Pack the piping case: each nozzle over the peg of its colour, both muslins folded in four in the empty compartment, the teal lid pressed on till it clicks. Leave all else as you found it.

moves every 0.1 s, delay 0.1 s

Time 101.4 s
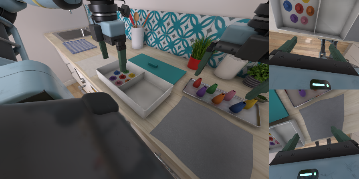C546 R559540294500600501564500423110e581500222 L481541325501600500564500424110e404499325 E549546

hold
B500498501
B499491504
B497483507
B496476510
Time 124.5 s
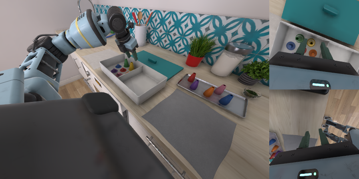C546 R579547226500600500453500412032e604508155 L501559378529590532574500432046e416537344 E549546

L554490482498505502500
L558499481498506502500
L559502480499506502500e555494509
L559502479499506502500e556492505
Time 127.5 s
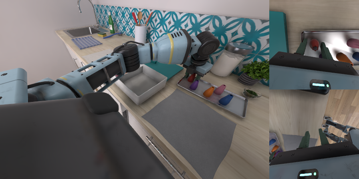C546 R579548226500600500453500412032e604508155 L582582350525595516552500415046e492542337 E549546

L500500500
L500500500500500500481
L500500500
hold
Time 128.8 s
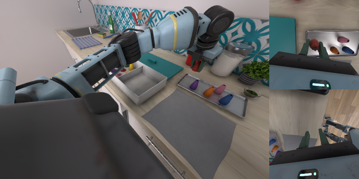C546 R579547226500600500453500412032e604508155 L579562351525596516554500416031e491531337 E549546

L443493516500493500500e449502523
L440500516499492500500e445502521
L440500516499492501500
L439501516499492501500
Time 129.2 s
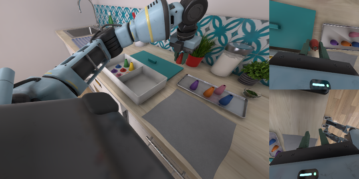C546 R579547226500600500453500412032e604508155 L555556358524595519562500422031e470530346 E549546

L440500516499492500500
L440501516500492500500
L440500516500492501500
L440499516499492501500e448502496
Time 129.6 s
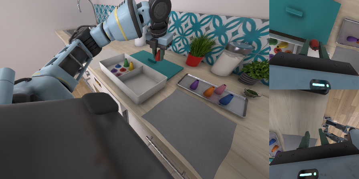C546 R579547226500600500453500412032e604508155 L529555365521595522571500430031e446533350 E549546

L440499516499492500500e448501491
L440499516500492500500
L441501515500492501500
L445504514500492501500
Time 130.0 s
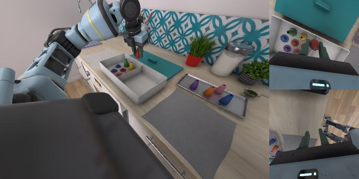C546 R579547226500600500453500412032e604508155 L502555372518595524579500439031e423535346 E549546

L451510513500493500500
L468516509500495500500
L485520504
L496514501
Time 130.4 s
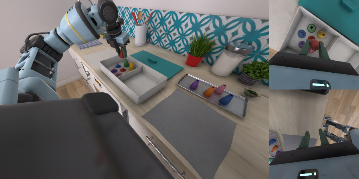C546 R579547226500600500453500412032e604508155 L481561378516595525585500448031e405537339 E549546

hold
hold
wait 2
L501511500
L501521500
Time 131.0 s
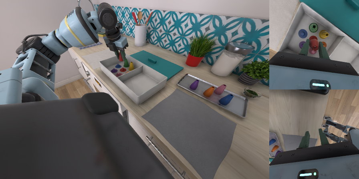C546 R579547226500600500453500412032e604508155 L481563378515595526585500448031e405538338 E549546

L500524500
L499521499
L500513499
hold
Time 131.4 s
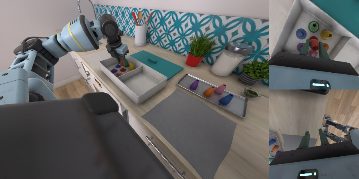C546 R579547226500600500453500412032e604508155 L481572378515595526585500448031e403539337 E549546

L500500500
hold
hold
L500506500
L500513500
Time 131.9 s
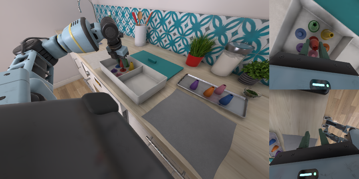C546 R579547226500600500453500412032e604508155 L481574378515595526585500448031e402539337 E549546

L500514500
L499512500
L499509500
L500507500
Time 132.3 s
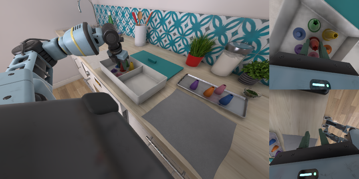C546 R579547226500600500453500412032e604508155 L481579378515595526585500448031e401539336 E549546

hold
hold
L500500500
hold
L500500500500500500515
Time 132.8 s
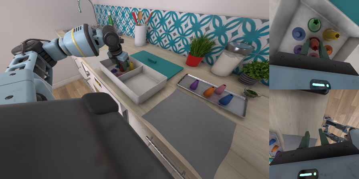C546 R579547226500600500453500412032e604508155 L481581378515595526585500448031e401540336 E549546

hold
hold
hold
L500498500
L500489500
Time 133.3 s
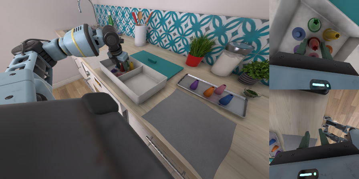C546 R579547226500600500453500412032e604508155 L481581378515595526585500448046e401540336 E549546

L500476500
L501461500
L505452498500501500500
Re500500501 L519456491500504500500e523491513
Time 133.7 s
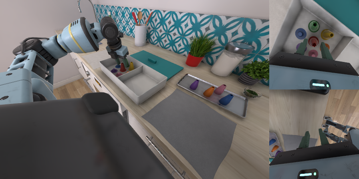C546 R579547226500600500453500412032e604508155 L481571378515595526585500448046e403539337 E549546

L535467483500506500500
L548482476500508501500
L555496472500509501500
L556501472500509500500
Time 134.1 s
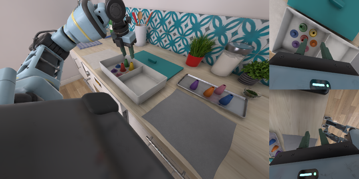C546 R579547226500600500453500412032e604508155 L498556369518596524579500439046e421535346 E549546

L556502472500510499500e546494512
L556501471500510499500e548493508
L556501471500510500500e551494506
L557501471500510500500
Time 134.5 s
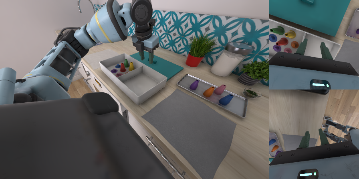C546 R579548226500600500453500412032e604508155 L520557358521595521571500430046e437534349 E549546

L557500472500510500500
L556500471500510499500
L556501471500510499500e551495491
L556501472500509500500e552492486
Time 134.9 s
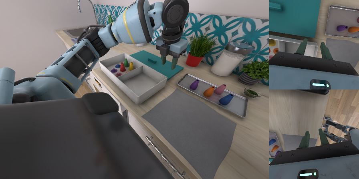C546 R579547226500600500453500412032e604508155 L544556345523596518559500420046e461532348 E549546

L556500471500509500500
L557501471500510499500
L556503472500510499500
L552507474500510499500
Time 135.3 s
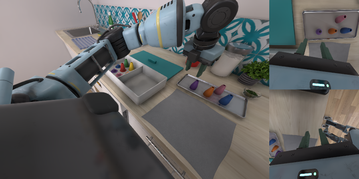C546 R579548226500600500453500412032e604508155 L573557331526596513545500411046e490530338 E549546

L546513477501509499500
L529520485e523504484
L513523494
L503515500
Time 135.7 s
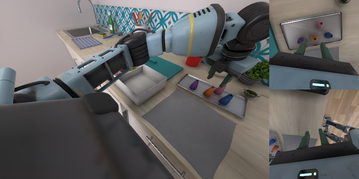C546 R579548226500600500453500412032e604508156 L588563322527596511536501407046e500531330 E549546

L500505501499501500500
hold
L499500500500500500500
hold
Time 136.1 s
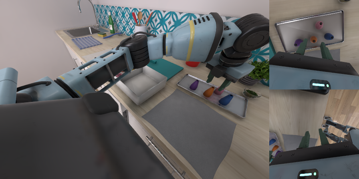C546 R579548226500600500453500412032e604508155 L589567322527596510536500407046e501533330 E549546

hold
hold
hold
L502508501
L504517502
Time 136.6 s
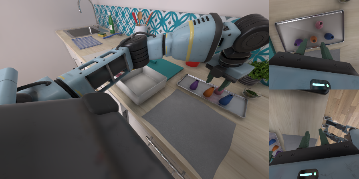C546 R579548226500600500453500412032e604508155 L589567322528596511536500407046e501533330 E549546

L504524501
L502526501
L501524500
L500520500
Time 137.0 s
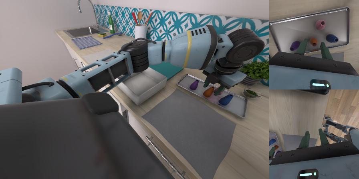C546 R579548226500600500453500412032e604508155 L591576322527596511536500407046e501538330 E549546

L500511500
L500504500
hold
hold
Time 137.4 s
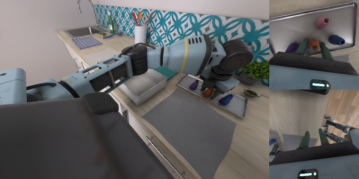C546 R579548226500600500453500412032e604508155 L591582322527596511536500407046e501541331 E549546

L500500500500500500481
hold
hold
hold
hold
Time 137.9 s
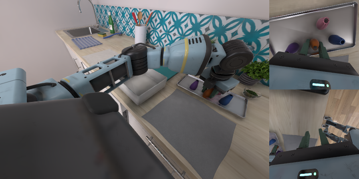C546 R579548226500600500453500412032e604508155 L591582322527596511536500407031e501541331 E549546

hold
L500494500
L500482500
L499468500
L498455500e501474497
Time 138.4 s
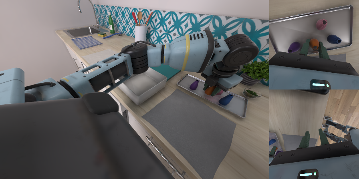C546 R579548226500600500453500412032e604508155 L591576322528596511536500407031e501539330 E549546

L489452505500501500500e493473503
L473460512500504500500e477481515
L457474519500507500500
L448488523500508500500
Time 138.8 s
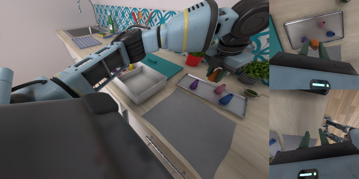C546 R579547226500600500453500412032e604508155 L579556327529595510531500405031e492528336 E549546

L444499524499509501500
L443501524499509501500
L442501524499509501500e442507520
L442501525500509501500e442506515
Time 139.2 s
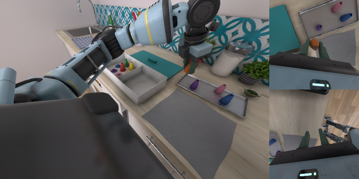C546 R579547226500600500453500412032e604508155 L558555336530595506519500402031e474532345 E549546

L443500525500509501500e442507510
L443500524499509501500e445506505
Re500499500 L443500524499508501500
L443502524500508501500e444505497
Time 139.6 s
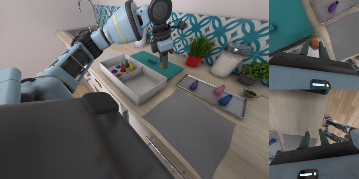C546 R579548226500600500453500412032e604508155 L530556349530595501505500400031e444536350 E549546

L443501524500509500500
L444497525500509500500
L444503524499509501500
L445505524500509500500
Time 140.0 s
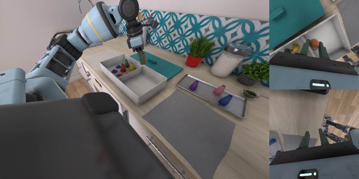C546 R579549226500600500453500412032e604508155 L505557360530595497491500400031e421538346 E549546

L454516520500507500500
L471532512500504501500
L487539505
L497534502500501500500
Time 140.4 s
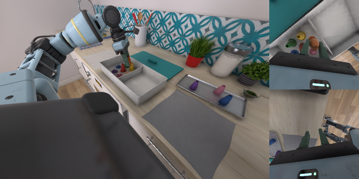C546 R579548226500600500453500412032e604508155 L491567366529596495484500401031e409539341 E549546

L500523500
hold
L500502500
hold
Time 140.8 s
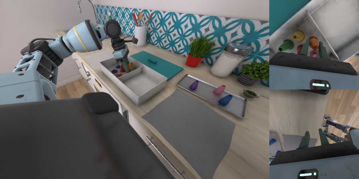C546 R579548226500600500453500412032e604508155 L491575366529596495483500401031e406541339 E549546

L500500500
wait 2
L500506501
L500512501
L499514501
L499512500
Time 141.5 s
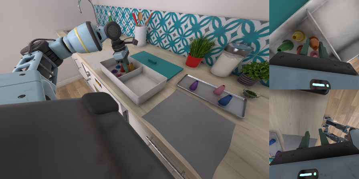C546 R579548226500600500453500412032e604508155 L491577366529596495483500401031e405541339 E549546

L500509500
L500507500
L500504500
hold
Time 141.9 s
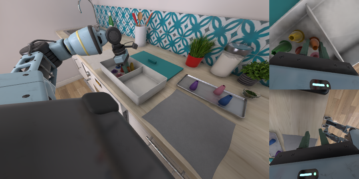C546 R579548226500600500453500412032e604508155 L491582366529596495483500401031e405541339 E549546

hold
L500500500500500500515
hold
hold
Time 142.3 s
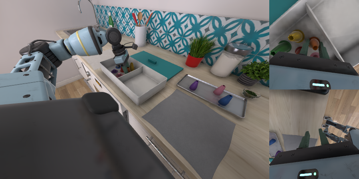C546 R579548226500600500453500412032e604508155 L491582366529596495483500401039e405541339 E549546

hold
L500498500
L500488500
L500475500
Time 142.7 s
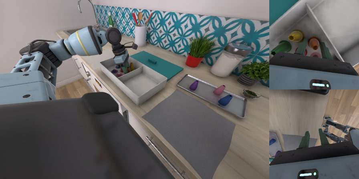C546 R579548226500600500453500412032e604508155 L490581366529596495483500401046e405541339 E549546

L502459500
L506450498500499500500
L521456489500497500500
L539470481500496500500
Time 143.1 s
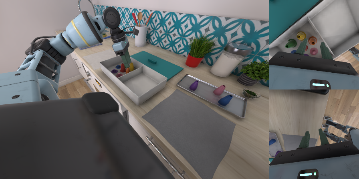C546 R579548226500600500453500412032e604508155 L493563365530595495485500401046e409540341 E549546

L552485475500495501500e546496518
L557496473500493501500
L558500472501493500500
L558501471500494499500
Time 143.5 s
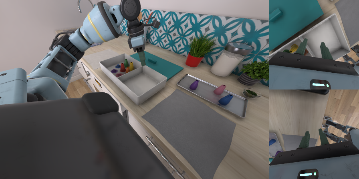C546 R579548226500600500453500412032e604508155 L515556354529596498493500400046e428538348 E549546

L557502471500494499500
L557502472500493500500e556494500
L558501472500493500500
L558500471500494499500
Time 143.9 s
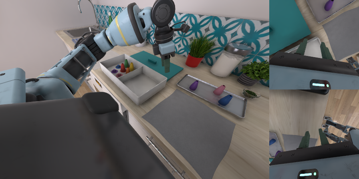C546 R579549226500600500453500412032e604508155 L544558340529596501505500400046e459537349 E549546

L557502471500494499500
L557501472501494499500
L558501472501494500500e556490477
L558500472500493499500e555488472
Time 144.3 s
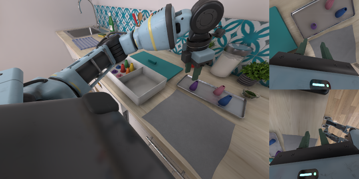C546 R579549226500600500453500412032e604508155 L566559329529596504513500401046e478536344 E549546

L558500472500493499500e552490467
L557501472500494499500e550491462
L555507474500494499500
L549511477501494499500
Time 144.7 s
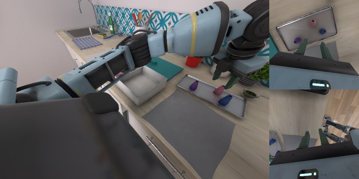C546 R579549226500600500453500412032e604508156 L594560315528596507524500403046e507531325 E549546

L531519485
L514523494
L504516501
hold
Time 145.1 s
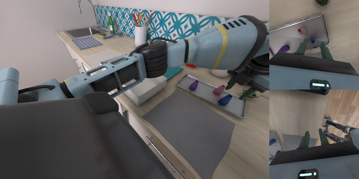C546 R579549226500600500453500412032e604508155 L603568310528596508527501404046e514534317 E549546

hold
hold
hold
hold
hold
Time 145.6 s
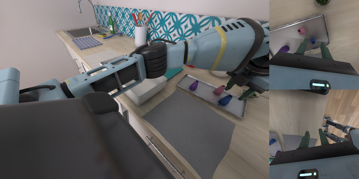C546 R579549226500600500453500412032e604508155 L603568310528595508527500404046e514534317 E549546

L499509500
L499518501
L499524501
L499526501
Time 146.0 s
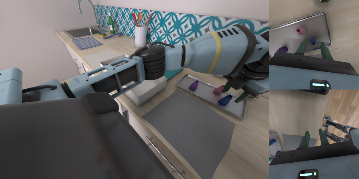C546 R579549226500600500453500412032e604508155 L603573310529595508527500404046e513536318 E549546

L499525500e498510504
L500521500
L500511500
hold
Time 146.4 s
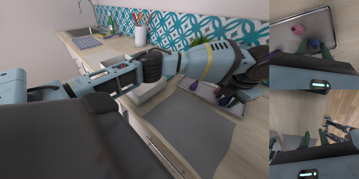C546 R579548226500600500453500412032e604508155 L603583311528596508527501404046e512541319 E549546

hold
L500500500499500500481
hold
hold
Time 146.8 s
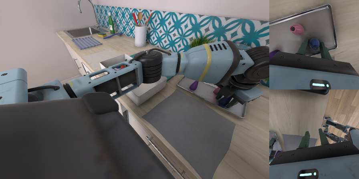C546 R579548226500600500453500412032e604508155 L603583311529596508527500404034e512542320 E549546

hold
L500498500
L500488500
L500475500
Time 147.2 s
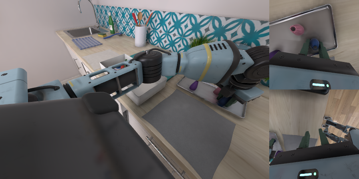C546 R579548226500600500453500412032e604508155 L603581311529596507527500404031e512541319 E549546

L499460500
L496452502501499500500
L481455511501494500500
L465467522500489500500e475484526
